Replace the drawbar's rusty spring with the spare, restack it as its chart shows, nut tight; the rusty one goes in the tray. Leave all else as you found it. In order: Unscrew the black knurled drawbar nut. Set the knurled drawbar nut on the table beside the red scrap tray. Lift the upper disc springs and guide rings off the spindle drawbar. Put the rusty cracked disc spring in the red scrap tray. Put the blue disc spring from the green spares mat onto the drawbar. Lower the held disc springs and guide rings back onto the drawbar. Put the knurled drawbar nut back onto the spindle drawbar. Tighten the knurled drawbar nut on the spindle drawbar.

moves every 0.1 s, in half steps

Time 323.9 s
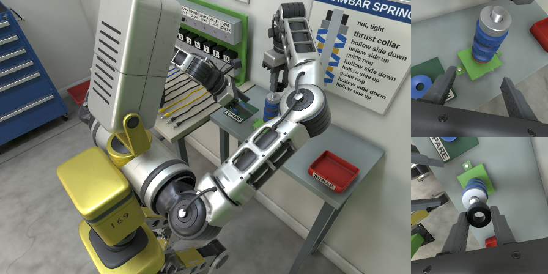C546 R553625414500600501590500544033e546587344 L532647417570571502503500400068e437598460

R547500465500538500500 L579554497500508500500
R547500465500538500500 L582532498
R545500465500538500500 L567512499
R545500465500536500500e510496473 L545502500
R546504467500536500500e508496474 L523498501
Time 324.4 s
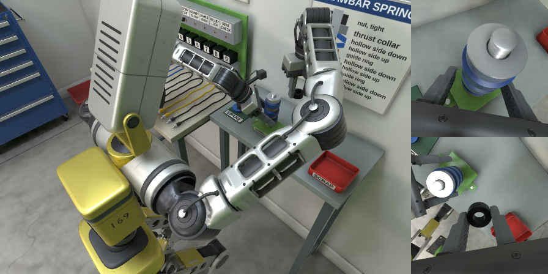C546 R565626405500600501600500510033e551587336 L550655417570571499499500400068e452604456

R546512467500538500500 L506498501500500498460
R546530467498538500500 L500498500500500500460
R542550468498534500500 L500500500500500500460
R530578477500522500500 L500500500500500500490
R516598488500512498500 L500500500500500500490
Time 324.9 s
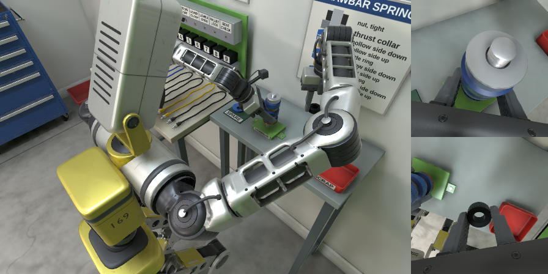C546 R576636397500600500598500479033e555592328 L551655417570571499499500400049e453604456

R505608497500506500500 L500500500500500500490
R502606500
R500600500
R500590500
R500566500
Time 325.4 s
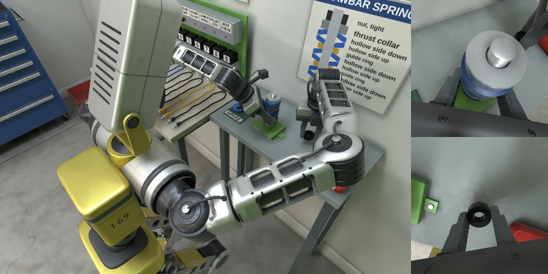C546 R577664396500600500597500476033e560603326 L551655417570571499499500400049e452604456

R500540500e502510502
R498518500
hold
hold
hold
R500502500500500500517 L500486500
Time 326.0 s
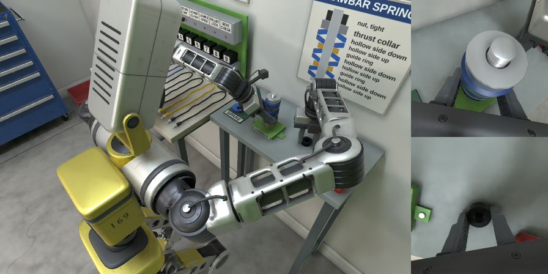C546 R577669396500600500597500477033e561604327 L551655417570571499499500400049e453604456

L500470500
L500446500e492468494
R500494500 L500430500
R498470498502500500500 L500426500
R491446498508500498522 L498422500
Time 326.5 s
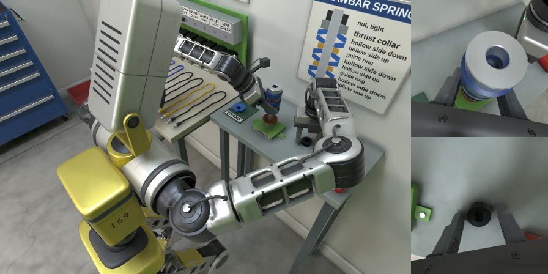C546 R577667396500600501597500477050e561604326 L551644417570572499499500400049e451598454

R471438490521504493500 L498420498
R453444482535508490500 L500424500
R442458478544508488500 L500438500
R439470483546508488500 L498448500
R438482496542508488500 L488456503e487480497
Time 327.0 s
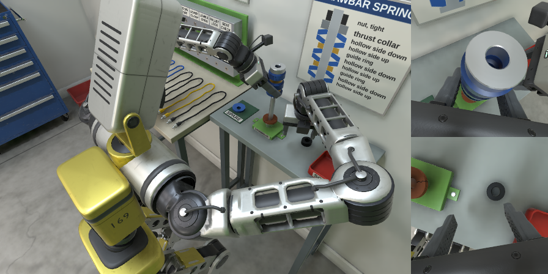C546 R566654393510594531596499471072e561599303 L551627417570571499499499400049e449592453

R439492512539508489500 L474462510500496498500e474480502
R443500527534508488500 L448468522500494498500e450484515
R446506541532508489500 L423476532500492500500e430490524
R445514557530510489500 L410480537500490500500e418494527
R452520570528510490500 L407482535500490500500e413500524
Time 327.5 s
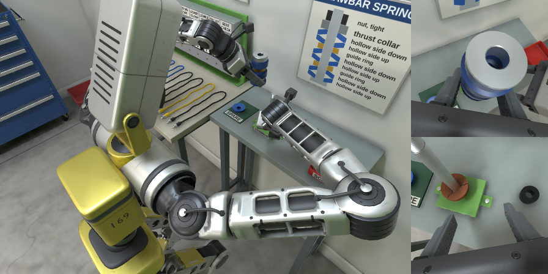C546 R551655401524578558593499463072e561600302 L536620423570571503505500400049e435589457

R476518577521506493500 L407480535500488500500e410504520
R503514577514502497500 L406480536500488500500e409508514
R516508560 L407480535500490500500e408514510
R515502538 L408480537500490500500e409518506
R510498518 L406480538500490500500e410524502
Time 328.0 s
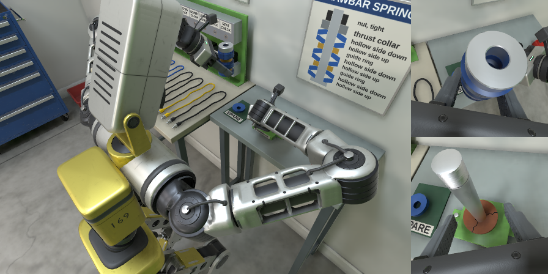C546 R549658418528571565592500461072e562602318 L511616432570571510515499401049e411592460

L406480536500490500500e412532499
L407482535500490500500e417536494
L413482534500490500500e422534489
L428484528502490500500
L447488520
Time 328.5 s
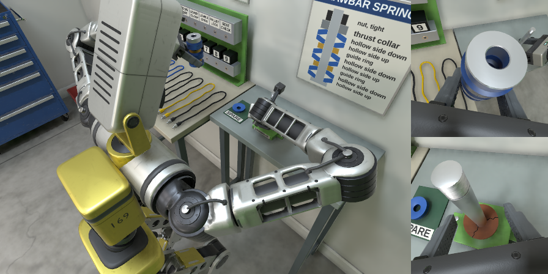C546 R550658419528570565592500461072e562602318 L489612441569571516524499403049e390600459

L474492510
L490494502500498500500
L500496500
hold
hold
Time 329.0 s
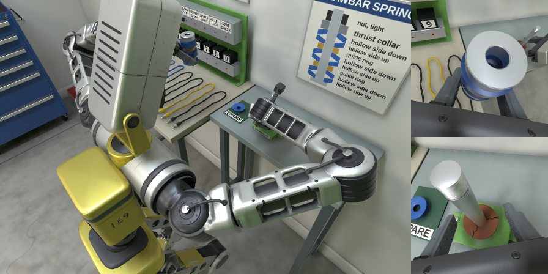C546 R550658419528570565592500460072e562602318 L485611443568571518525500403049e387602458

hold
hold
R500500498500500500460
R500500498500500500460
R500500500500500500460
R500500500500500500490
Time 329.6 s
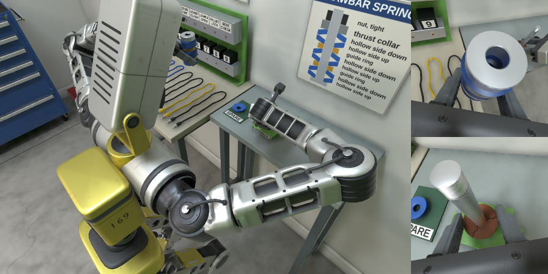C546 R550658419528570565592500460049e562602318 L485611443568571518525500403049e387602458

R500488500500500500490
R500466498500500500490
R500438500
R500420498e485458489
R498410498e483452487
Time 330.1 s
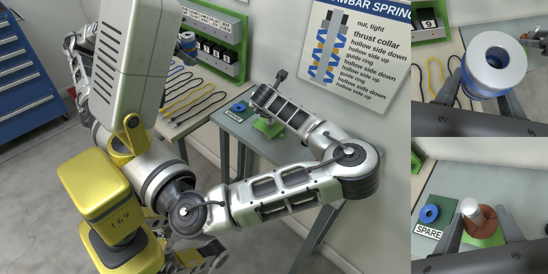C546 R550645419528571565592500460049e560597316 L485611443568571517525500403049e387602458

R498406498
R498414498
R500426498
R508446488500502498500
R525468466500508498500
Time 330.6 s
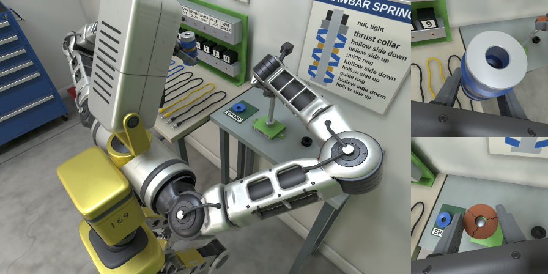C546 R551626417529571565591500459049e557589313 L485611443568571517525500403049e387602458

R546486440500512500500
R558494421502514502500e503516421
R563500414500514500500e500520416
R562512412500516500500e498530416
R558530413500516500500
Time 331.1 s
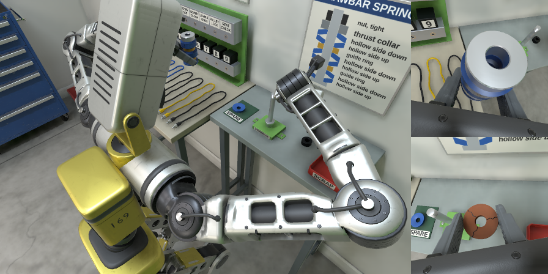C546 R567627396537570561585500448049e557594294 L485611443568571517525500403049e387602458

R553544416500514500500
R548556420498514500500
R546560422500514500500
R544562424500514500500
R544564424500512500500
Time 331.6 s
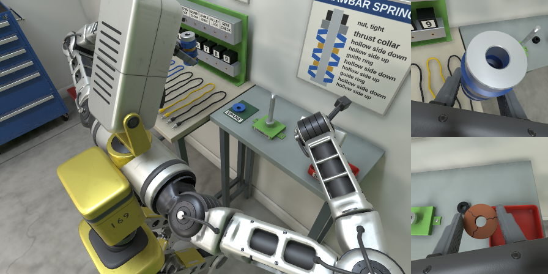C546 R579642375544570556578501437049e554609274 L485611443568571517525500403049e387602458

R541560427500512500500
R535552435500510500500
R524536454500508498500
R512518479
R503504495
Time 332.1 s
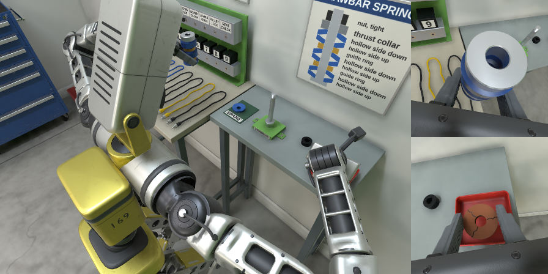C546 R586652363548570553574500432049e548618263 L485611443568571518525500403049e387602458

hold
hold
R511516512
R522536524500498500500
R521556522e515490523
R513562511
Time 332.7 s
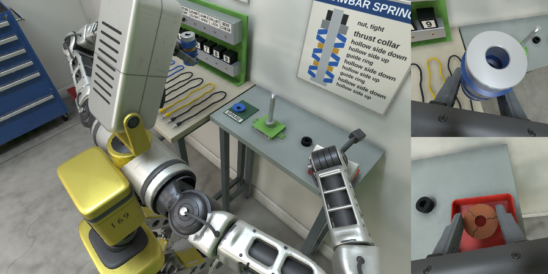C546 R590660367547571552574500433049e551617267 L485611443568571518525500403049e387602458

R505548505
R500532500
R500514500
hold
hold
R498500498
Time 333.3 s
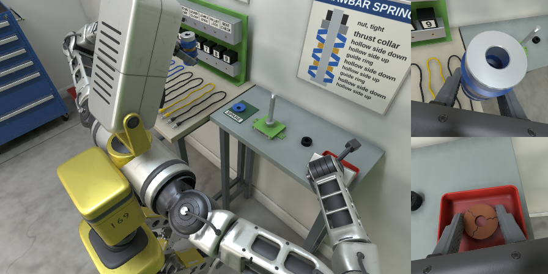C546 R590667367548570553574500433049e552618268 L485611443568571518525500403049e387602458

R498500498500498500510
hold
R502494500
R500468500
R496440501500500500513
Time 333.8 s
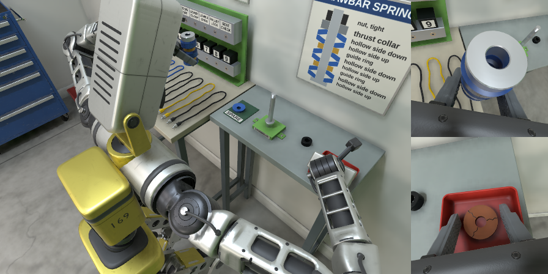C546 R590665367547570553575500434059e552617267 L485611443568571518525500403049e387602458

R480424511500498500500
R459426526500496500500
R434450544500492500500
R416478556500488500500e520462543
R409492559500488500500
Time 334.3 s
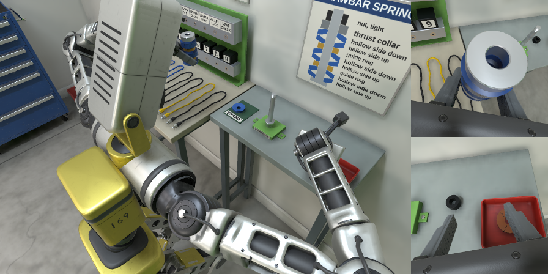C546 R577650376544570556578500438072e554611273 L485611443568571518525500403049e387602458

R407492560500488500500
R406494558500488502500
R409492559500486502500
R409494559500486500500e513458587
R407494562500488500500e507454597
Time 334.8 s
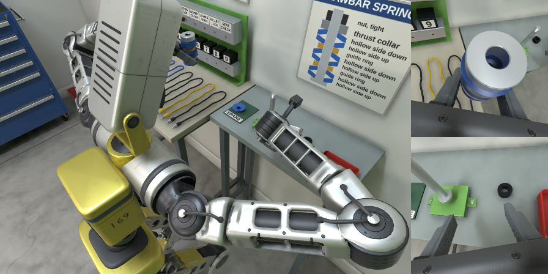C546 R553648392537570560585500447072e560601293 L485611443568571518525500403049e387602458

R412496565500490500500e501460606
R415500568500492500500e495468614
R420506573e488474620
R427508578e478484622
R441514585e473494615
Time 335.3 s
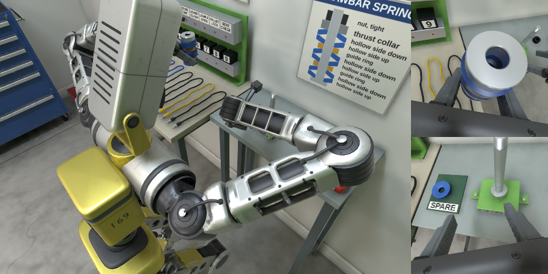C546 R531649411535571562588500452072e557593324 L485611443568571518525500403049e387602458

R453518593e469504607
R471522599e468514595
R484524600e468522585
R492522590e472524568
R494516573e475520553
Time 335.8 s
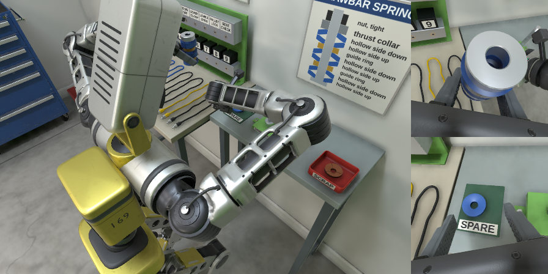C546 R523655436534571562588500452072e548596349 L485611443568571518525500403049e387602458

R497510542
hold
hold
hold
R502498500
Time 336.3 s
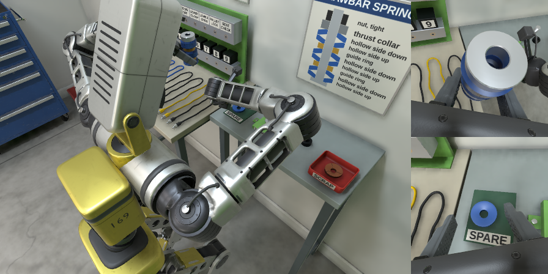C546 R522656442534570562588500452072e546598353 L485611443568571518525500403049e387602458

hold
R505508505
R514524515
R515536521
R512536518
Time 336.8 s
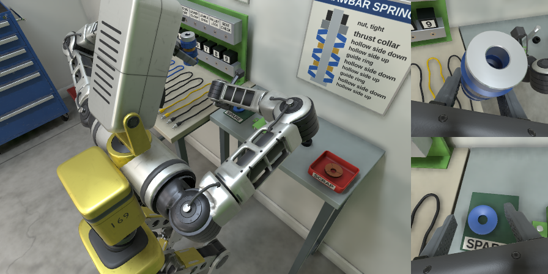C546 R525661445534571562588500452072e546601354 L485611443568571518525500403049e387602458

R506532509
R502528502500498502500
R500522500
R502510500500500500500
hold
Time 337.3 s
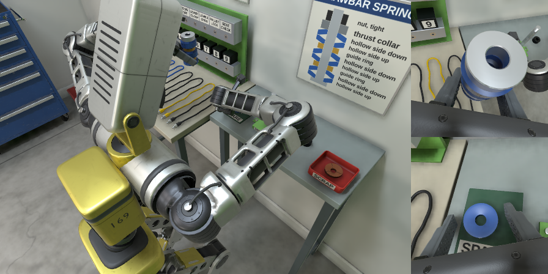C546 R525667446533571562588500452072e547606356 L485611443568571518525500403049e387602458

hold
R500500498500500500460
R500500498500500500460
R500498500500500500460
R500500500500500500460
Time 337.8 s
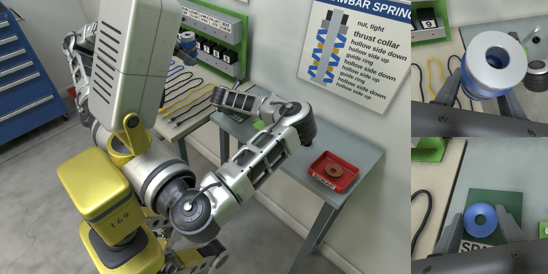C546 R525667446533571562588500452049e547606356 L485611443568571518525500403049e387602458

R500494500500500500490
R501466496500500500490e498476492
R506432492500500500490e500458482
R508406490e500448473
R508394490e499448469
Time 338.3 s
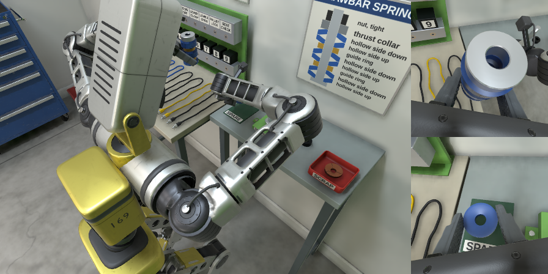C546 R527652444533571562588500452049e547598352 L485611443568571518525500403049e387602458

R508388490e497448468
R511390487e496452466
R523396474
R536410459502496500500
R554440441502494500500
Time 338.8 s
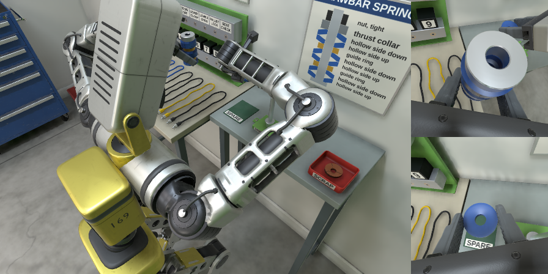C546 R533626437532571563589501454049e548587341 L485611443568571517525500403049e387602458

R567472425500492500500
R572490420500492500500
R569500423500492500500e533520402
R549514444500494500500
R527522467
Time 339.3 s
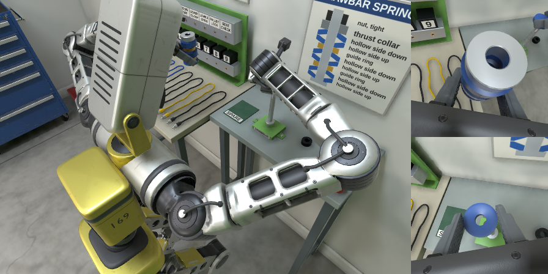C546 R549625419528570565592501460049e558591317 L485611443568571518525500403049e387602458

R511518487498498498500
hold
R500500500500500500500
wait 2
R498502498
R497508497500502500500
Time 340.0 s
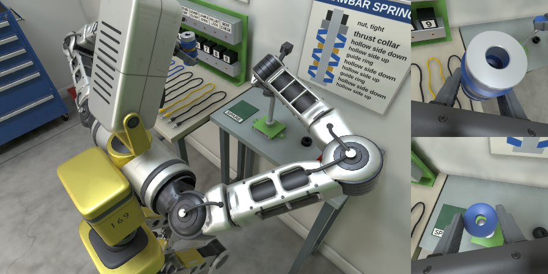C546 R550627419528571565592500461049e559593315 L485611443568571518525500403049e387602458

R497516497
R499524496
R500540498
R500556500
R498574500
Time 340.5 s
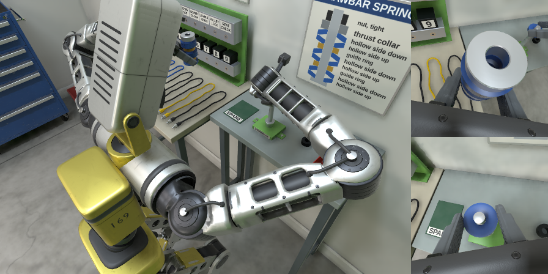C546 R550636418528571565592500460049e560597315 L485611443568571518525500403049e387602458

R500584500
R500582500e510534508
R498572500e508528506
R498550498e505522505
R498532498e505516503
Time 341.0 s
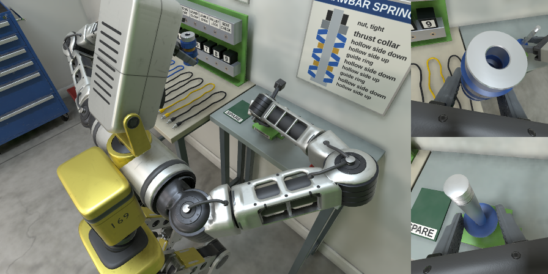C546 R550656418528571565592500460049e562605317 L485611443568571518525500403049e387602458

R500514500
L498496498
hold
hold
R498498500502500500519
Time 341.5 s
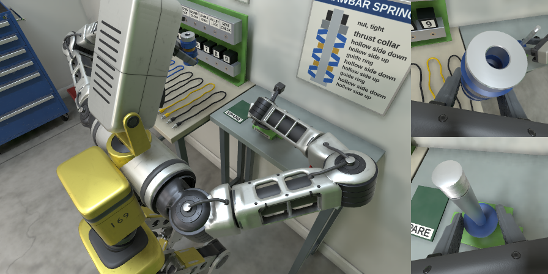C546 R550658418528571565592500460052e563606318 L485611443568571518525500403049e387602458

hold
R500500498500500500500
hold
R499500494 L502496498
R490496474 L517498492500502500500
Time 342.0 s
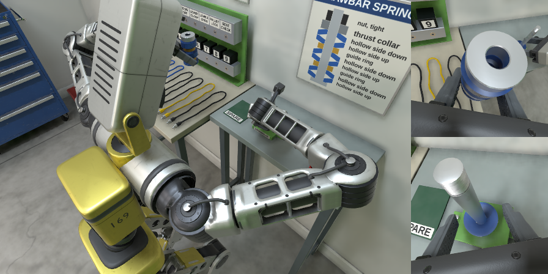C546 R549658418528571565592500460068e563606317 L486612443568571517525500403049e387602458

R484490448496498501492 L535502484500504500500
R498484427487496505500 L556504475500508498500
R518482416476492510500 L571508470502508498500
R539484419466488514500 L582510465502510498500e573464506
R556486432458486516500 L586510464500510498500e578466501
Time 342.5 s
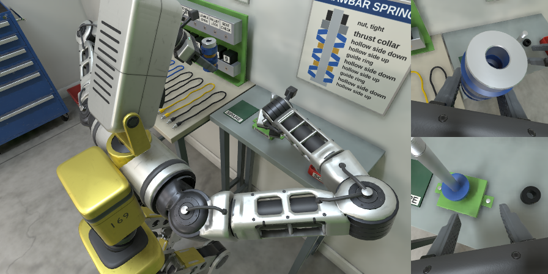C546 R554654398519584551594500466060e562604301 L504615435569571512518500402049e402595461

R565494453454488516500 L584510465500510498500e582472498
R566502475454488516500 L585510467500510498500e583478496
R569512495452490515500 L584510465500510498500e584480491
R568520509454492512500 L584510465500510498500e584486489
R561520517457494510500 L584510465500510498500e583490485
